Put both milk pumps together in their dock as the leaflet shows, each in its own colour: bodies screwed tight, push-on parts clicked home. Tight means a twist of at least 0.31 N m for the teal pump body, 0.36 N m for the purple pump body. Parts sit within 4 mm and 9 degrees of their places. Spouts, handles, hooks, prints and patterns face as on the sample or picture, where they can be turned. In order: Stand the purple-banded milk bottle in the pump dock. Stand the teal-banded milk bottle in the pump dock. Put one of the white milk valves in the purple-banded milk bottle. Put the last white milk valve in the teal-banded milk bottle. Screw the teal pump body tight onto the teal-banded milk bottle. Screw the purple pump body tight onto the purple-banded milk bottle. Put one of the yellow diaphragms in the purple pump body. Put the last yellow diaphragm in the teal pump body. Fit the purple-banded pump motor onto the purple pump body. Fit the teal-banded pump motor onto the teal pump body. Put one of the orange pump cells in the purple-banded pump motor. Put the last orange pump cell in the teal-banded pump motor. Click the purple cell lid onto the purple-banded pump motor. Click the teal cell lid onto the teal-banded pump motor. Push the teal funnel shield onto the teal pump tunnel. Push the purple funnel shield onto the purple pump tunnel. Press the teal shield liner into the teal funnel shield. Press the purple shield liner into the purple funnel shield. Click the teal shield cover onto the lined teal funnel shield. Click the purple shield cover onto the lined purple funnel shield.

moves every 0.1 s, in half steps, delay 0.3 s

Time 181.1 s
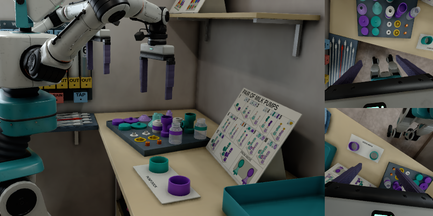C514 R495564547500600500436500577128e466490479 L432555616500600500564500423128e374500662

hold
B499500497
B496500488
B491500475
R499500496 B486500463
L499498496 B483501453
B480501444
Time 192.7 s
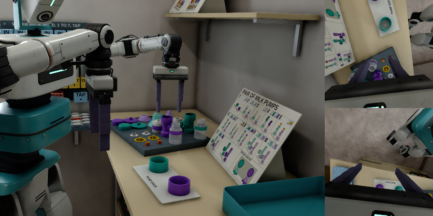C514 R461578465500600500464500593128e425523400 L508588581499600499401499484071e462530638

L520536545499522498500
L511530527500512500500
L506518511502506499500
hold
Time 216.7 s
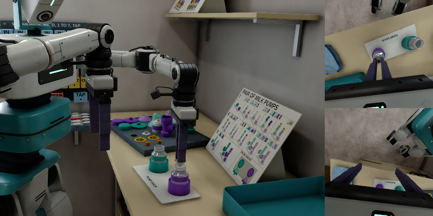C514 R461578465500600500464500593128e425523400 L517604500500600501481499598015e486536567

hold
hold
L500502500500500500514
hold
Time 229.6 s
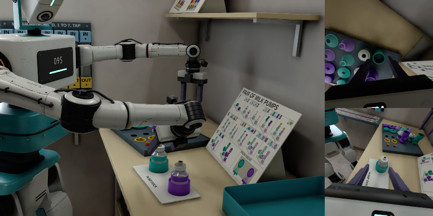C514 R502605523470564571591497541074e455552442 L533599635500600500584500445068e459535641

hold
hold
R496512511 L502512499
R491524527 L502524499500498500500
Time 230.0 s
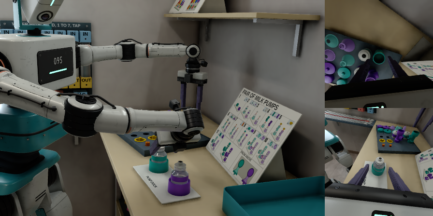C514 R503608529473562574594500534074e455555446 L533599635500600500583500445068e458535642

R487532538 L500536500
R487532538 L501540502498500501500
R487530533 L500536500
R489524529 L502526499
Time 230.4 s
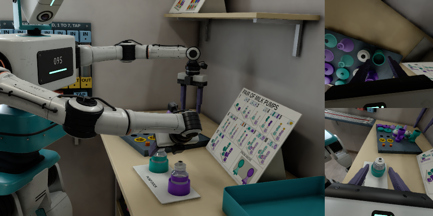C514 R502611533473562574594500534074e455557447 L534602635500600500584500446068e459536641

R494514515 L500512500
hold
R500500500
R500500500500500500469 L500500500500500500473
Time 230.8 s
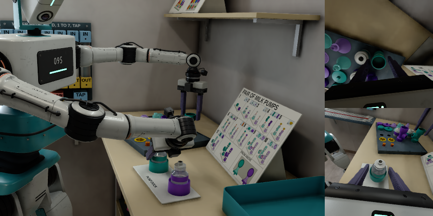C514 R500617539473562574594500534074e455560451 L534609635499600500584500445068e459538641

hold
hold
hold
hold
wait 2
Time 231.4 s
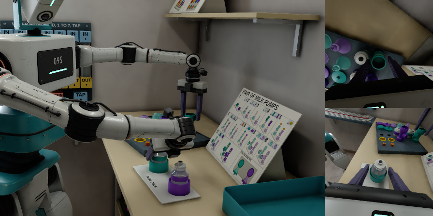C514 R500618539473562574594500534062e455561452 L534609635500600500584500445068e459538641

hold
hold
hold
hold
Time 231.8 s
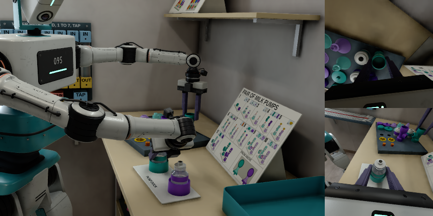C514 R500617540473562574594500534051e455561452 L534609635500600500584500445051e459538641

hold
L499480498
L495460491
L490446467500496500500
L481442444500494500500
L474456421500492500500e491482505
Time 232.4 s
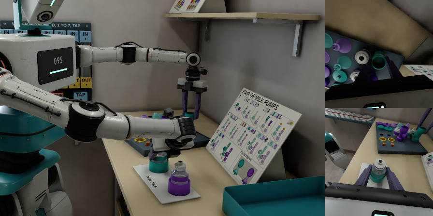C514 R500617540473562574594500534053e455561452 L533606634500600500584500445051e459538641

L468474408500490500500
L466482402498490501500
L466484402498490501500
L468486401498490501500
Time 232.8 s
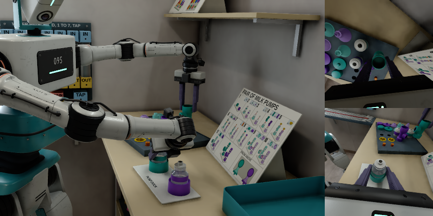C514 R500617539473562574594500534053e455561452 L529596621500600501586500450051e457534643

L467486399498490501500
L465484400498490501500
L466484402498490501500e529486472
Re500496497 L466484402498490501500
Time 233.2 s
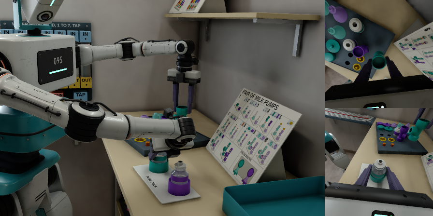C514 R500617540473562574594500534053e455561452 L521592599500600500590500457051e459534641

R500498500 L468484401498490501500
L466484402498490501500
L466486402498490501500
L468484401500490500500
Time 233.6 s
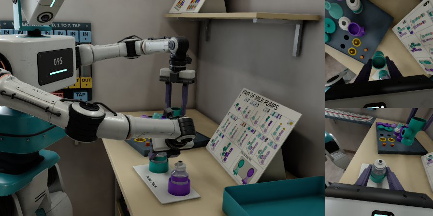C514 R500617539473562574594500534053e455560451 L514589577500600500593500464051e465531635

L466484402500490500500
L467486406497490500500
L472492415497490500500
L480506439
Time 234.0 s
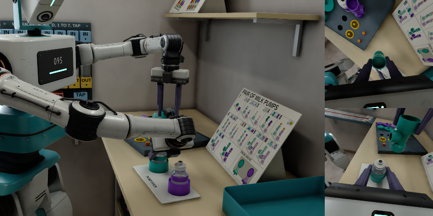C514 R500617540473562574594500534053e455560451 L506585555500600501596501471051e474528624

L489516463500496500500
L496512485
hold
L500500500498500501500
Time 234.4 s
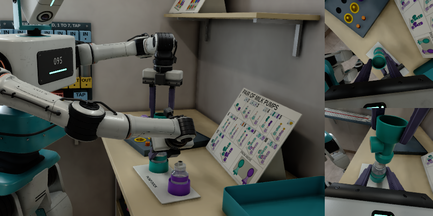C514 R500617540473562574594500534053e455560451 L500585539500600500597500476051e481527612

hold
L500502500
L500510503
L499520506
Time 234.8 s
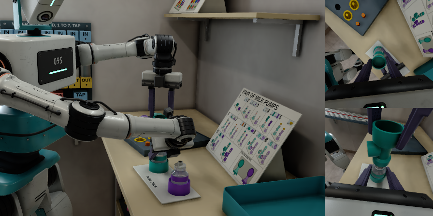C514 R500617540473562574594500534053e455560451 L500586538499600500597500477051e481528610

L498526504
L498526501
L500526500
L500524500498500501500
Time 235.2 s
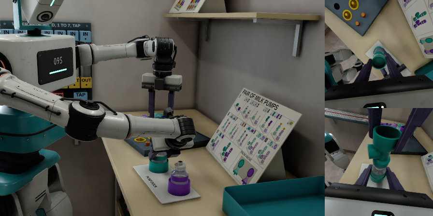C514 R500617540473562574594500534053e455560451 L500589539499600500597501477051e481529611

hold
L500506500
hold
hold
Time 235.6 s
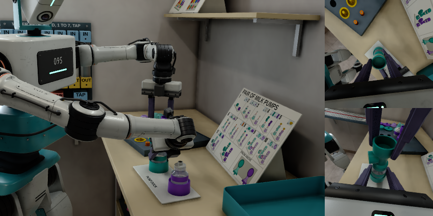C514 R500617539473562574594501534053e455560451 L500594539499600499597500477051e481532612

hold
L500506500499544498500e498496504
L500506500499590498500
L500506500500606500500
L500506500500606500500
L500506500497606500500
